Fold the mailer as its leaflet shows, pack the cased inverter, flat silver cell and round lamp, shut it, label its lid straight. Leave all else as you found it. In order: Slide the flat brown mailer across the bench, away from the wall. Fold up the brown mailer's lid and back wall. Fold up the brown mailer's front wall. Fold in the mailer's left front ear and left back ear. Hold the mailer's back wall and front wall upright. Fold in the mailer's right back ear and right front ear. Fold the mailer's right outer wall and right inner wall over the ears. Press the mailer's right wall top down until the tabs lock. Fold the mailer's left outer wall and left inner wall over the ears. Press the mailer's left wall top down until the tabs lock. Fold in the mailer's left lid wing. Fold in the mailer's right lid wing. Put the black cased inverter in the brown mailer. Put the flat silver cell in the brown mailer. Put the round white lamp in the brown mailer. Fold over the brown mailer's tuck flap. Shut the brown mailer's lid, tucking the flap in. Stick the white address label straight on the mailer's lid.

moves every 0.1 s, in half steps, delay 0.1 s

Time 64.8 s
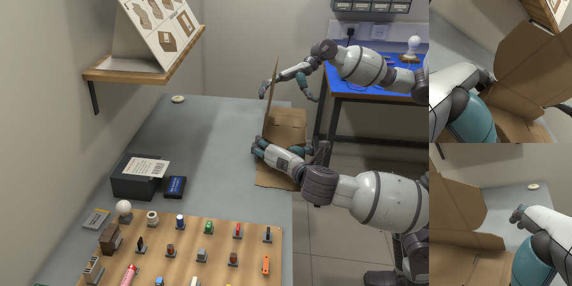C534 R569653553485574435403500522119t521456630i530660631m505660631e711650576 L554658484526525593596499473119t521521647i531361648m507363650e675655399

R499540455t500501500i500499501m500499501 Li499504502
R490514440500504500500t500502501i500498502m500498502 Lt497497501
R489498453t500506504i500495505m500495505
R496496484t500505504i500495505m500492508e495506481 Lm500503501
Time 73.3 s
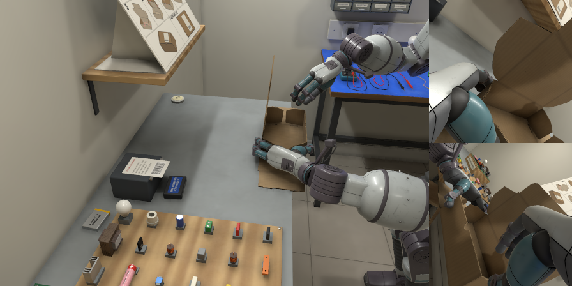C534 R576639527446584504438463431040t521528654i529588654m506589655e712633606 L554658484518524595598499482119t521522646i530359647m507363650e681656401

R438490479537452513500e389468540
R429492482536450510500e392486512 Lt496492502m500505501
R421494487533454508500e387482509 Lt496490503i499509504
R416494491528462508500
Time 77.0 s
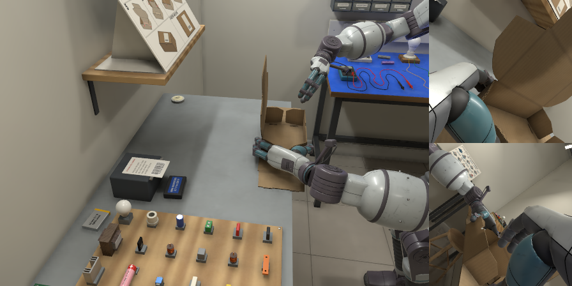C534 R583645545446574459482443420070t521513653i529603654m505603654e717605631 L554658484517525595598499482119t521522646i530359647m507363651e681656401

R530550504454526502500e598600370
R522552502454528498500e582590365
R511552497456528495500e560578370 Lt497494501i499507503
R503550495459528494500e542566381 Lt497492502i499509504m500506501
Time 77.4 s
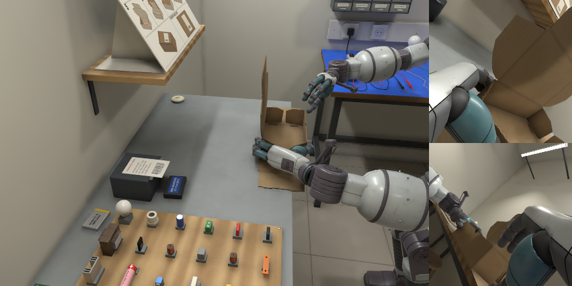C534 R589654546437557448473421445070t521513653i529603654m505603654e737625606 L554658484518525595598499482119t521522646i530359647m507362650e681656401

R489548498468522495500 Li499510504
R481542500480514495500
R480524502490508497500 Lt496492502
Li499509504
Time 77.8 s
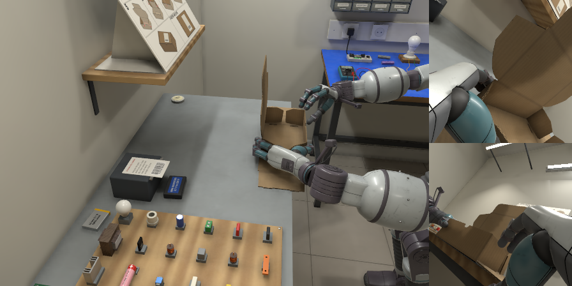C534 R587662545431547446464412470070t521513653i529603654m505603654e741636587 L554658484518525595598499482119t521522646i530359647m507363650e681656401

R500502500500500500500
hold
hold
R480498497499502502500 L499506502t496494502
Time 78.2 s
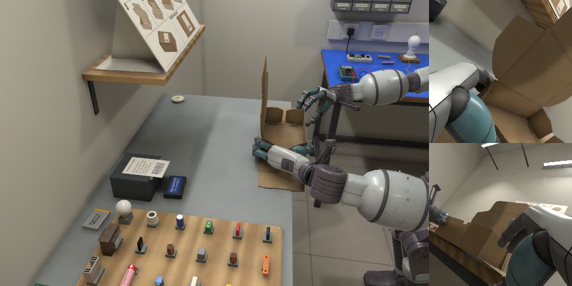C534 R586664545430547446463412471070t521513653i529603654m505603654e740637585 L554658484518525595598499482119t521522646i530359647m507363650e681656401

R461496495497504505500 L499510502i499509504
R449496495496504507500e460526478 L499514502
R454496495497504505500e463522484 L500516500i499509503m500505501
R471482498498504503500e479508496 L500516500t496494501i498509503m500504501
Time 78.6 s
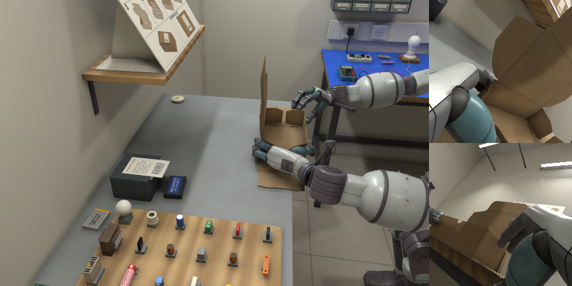C534 R579663544427543447465410474070t521513653i529603654m505603654e733642581 L554659484518524595598499482119t521524646i531358647m507363650e681656402

R488472500e498500503 L502518501
R497458505497498505500e501504491 Lt493493502m499505501
R498458508492496509500e494516471 Lt492490503i498510505m498506502
R493454508489494514500t500502500 Lt491488503i498513505m498508501
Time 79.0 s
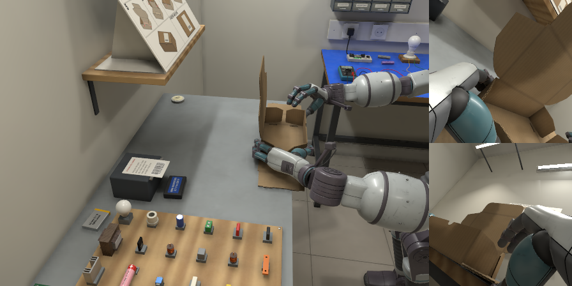C534 R576658545426541446467409475071t521511653i529603654m505603654e733642581 L554660484517525595598499483119t524523646i531358646m508362650e681656402

R492452505487492518500t500503501
R492450498483490520500e470526456 Lt491489503i498514506m499507502
R494454491482490522500t500506501e466532440 Lt490489503i499514506m499507502
R496470488489494514500t500509500e475524452 Lt490485504i499517507m499508502
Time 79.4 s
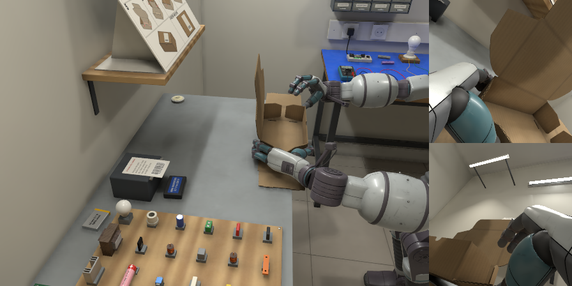C534 R576648545425527439479404483075t521507653i529603654m505603654e729647574 L554660483516524596599499484119t524525645i530355645m508361650e681656402

Rt500510500
Rt501511500
Rt502510500 Lt490483505i499519508
R497502501t502511500 Lt490482505i499520508m499509501
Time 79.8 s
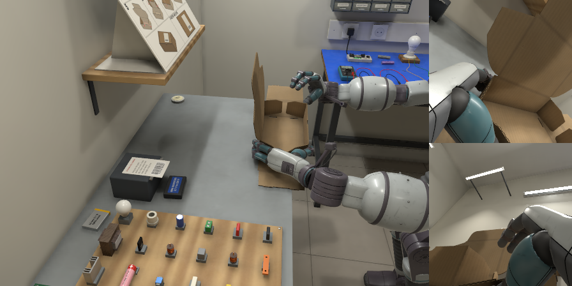C534 R576644544425520437485402487073t520509653i529603654m505603654e726650568 L554660483516524596599499484119t523526645i531353644m508361651e681656402

R497516505505502491500 Lt490481505
R498534508512506484500t502510500 Li499521508
R500544507517510480500t502509500 Lt489480505
R506548501516510482500e530482523 Lt489480506i498521508m499509502
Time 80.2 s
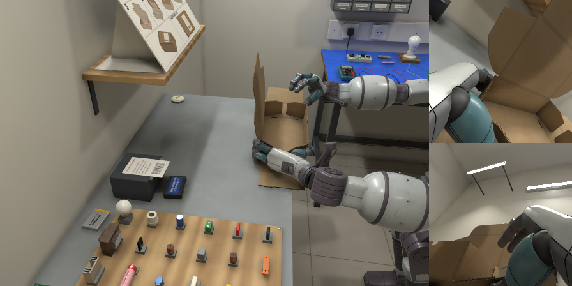C534 R575649545426529440478404482068t522514653i529603654m505603654e729648571 L554660484516524596599498484119t523525645i532356645m508362650e681656402

R506546494513508482500 Lt489479506m499509502
R502542492510506487500t500504499 Lt490479506
R500536493505504491500t500501500 L500504500i498516506
R505530496t500499500 L499498497
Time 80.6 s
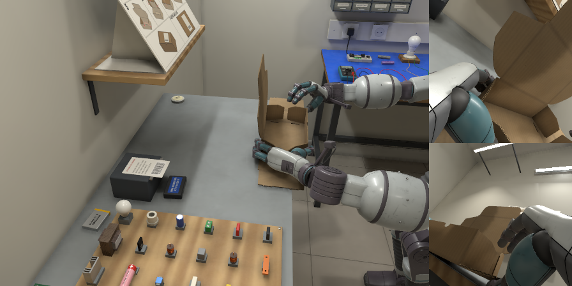C534 R576658545426541446467409476064t522519653i529603654m505603654e733646573 L554660484517525595598498483119t521525645i532360647m507363651e681656402

R536524503504496493500t499498500e530484516 L499496497t492482505i497513505
R566520510508492491500t499498500e555466533 Lt494484504i497512504m501507501
R558512509t499497500e545470530 Lt496486504i497510504
Rt500496500e517486510 Lt497488503i498509503m501506501
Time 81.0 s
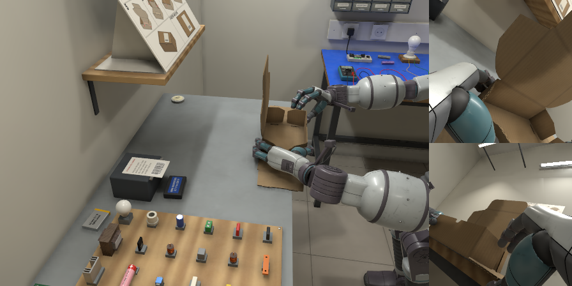C534 R585663546430547446463412471066t522517653i529603654m505603654e741641576 L554659484517525595598498483119t518522646i532361648m507363651e681656401

Rt500497500 Lt498491503i497508503
Rt500498500 Lt498493502i497508503m501506501
Li497507503
Lt497493502m501505501
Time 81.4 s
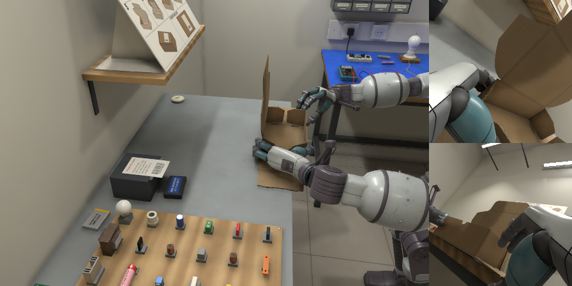C534 R586664545430547446463412471069t521514653i529603654m505603654e741641577 L554659484518525595598498482119t519523646i531360648m507362650e681655401

R502500501 Lt497494502i498507503
R502500501 Lt497495501m501505501
Li498507503
Lt498495501m501504501
hold
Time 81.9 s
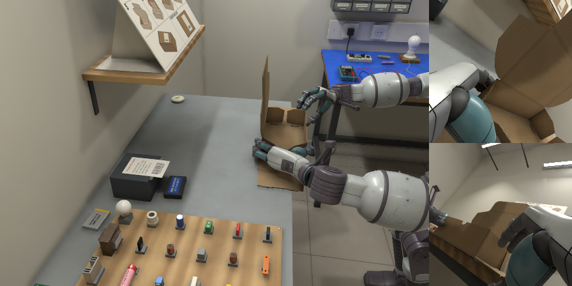C534 R586664546430547446463412471069t521513653i529603654m505603654e741641577 L554659484518525595598499482119t520522646i530358647m507362650e681655401

hold
R517486499515486498500t500504500i500496500m500497500 Lt497496501
R531472495528472496500t500505500i500495500m500495500
R525470497538464495500t500505500i500495500
R510484499539462493500t500504500i500495500m500495500
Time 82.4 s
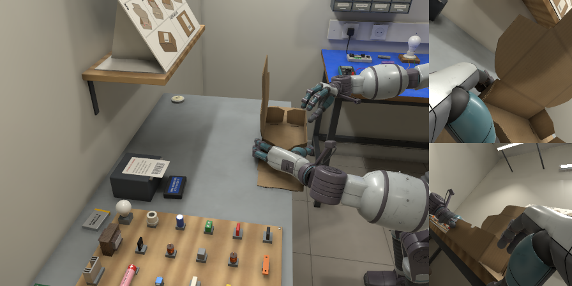C534 R591660545439557445467419452061t522517653i529598654m505599654e740633593 L554659484518525595598499482119t520523646i530358647m507362650e681655401

R495486501542464493500t500504500i500495500m500495500e429428637
R486486503545466492500m500495500e416422631
R478478505548470494500t500499500i501500500m501500500e406412623
R470472510551478493500t500506500i500496500m500498500e402408611
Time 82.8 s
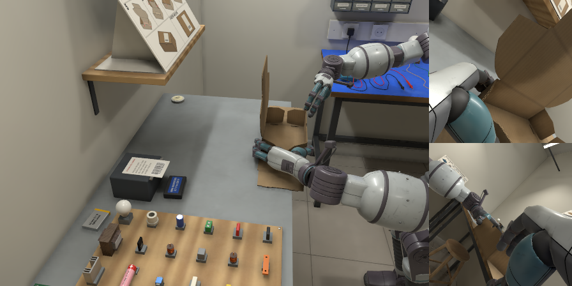C534 R590658545453574451477437426053t522521653i529594654m505594654e728622613 L554659484518525595598498482119t520523646i530358647m507362650e681656401

R459466513547496489500t500501500i500499500m500499500e411412593
R452466513535516484500t500502500i500498500
R454468510516534482500i500501500
R465480504498544480500
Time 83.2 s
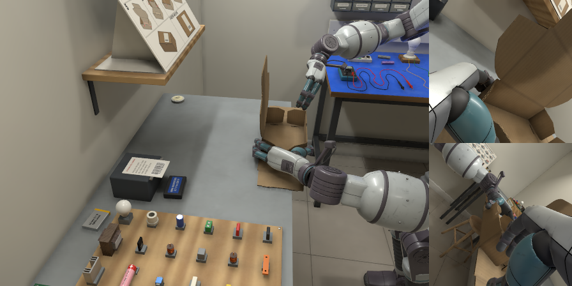C534 R582653549461589476471464411050t522523653i530592654m506593654e710605632 L554660484518525595598498482119t520523646i530359647m507362650e681656401

R474492501486548480500
R477494500481550481500
R479498499479550480500 Lt499495502i499507503m500504501
R482502496477550479500
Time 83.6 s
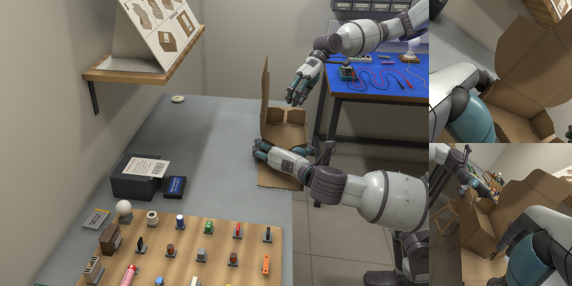C534 R577651549467592480439463430050t522523653i530593654m506593654e708605633 L554659484518525595598499482119t520523646i530358647m507362650e681656401

R483502494477550479500e529588426
R486504496477550479500e528594412
R485504498477550479500 Li499506502
R485506498479550478500 Lt498495501
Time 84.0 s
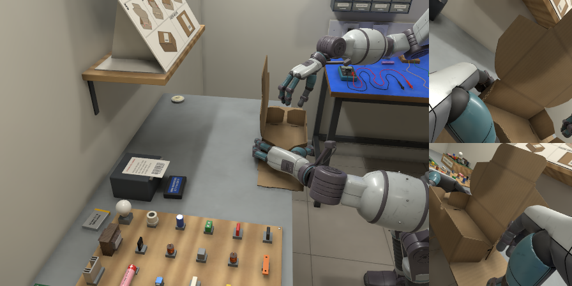C534 R574651548474593475414466462050t522523653i530593654m506593654e713620620 L554659484518525595598499482119t520524646i530359647m507363651e681656401

R483508497480550479500 Li499505502
R484508495481550477500 Lt498495502i499505502m500504501
R485510493480548476500 Lt498493502i499507503
R484510492480548476500 Lm500505501
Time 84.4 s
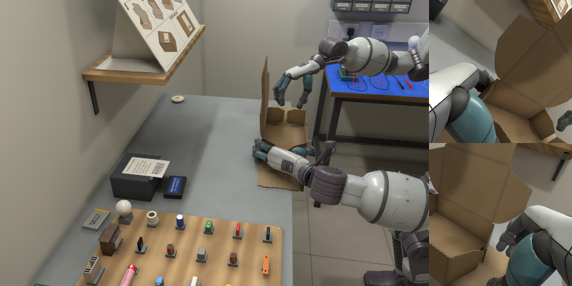C534 R570652547480593468402480502050t522523653i530593654m506593654e712640596 L554659484518525595598499482119t520524646i530359647m507362651e681656401

R479516488482546475500
R478520482486540477500
R486516484490526485500
hold
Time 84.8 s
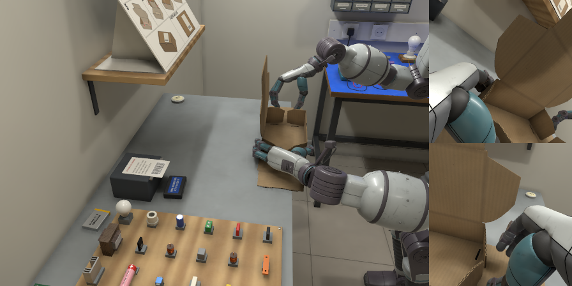C534 R566655544484591462405496530050t522523653i530593654m506593654e706649580 L554660484518525595598499482119t521523646i529359647m507362651e681656401

hold
R502502501
hold
hold
Lt497494502i500506503
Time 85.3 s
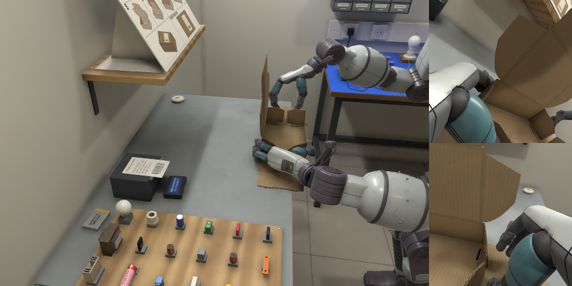C534 R566655544484591463405496531050t522523653i530593654m506593654e705649579 L554659484518525595598499482119t521523646i529359647m507362651e681656401

R498502499
hold
Lt497495502m500504501
Lt497495501i500506502
Lt497496501m500503500
R498502487 Lt498496501i500505502
R496504465 Lt498496501i500505502
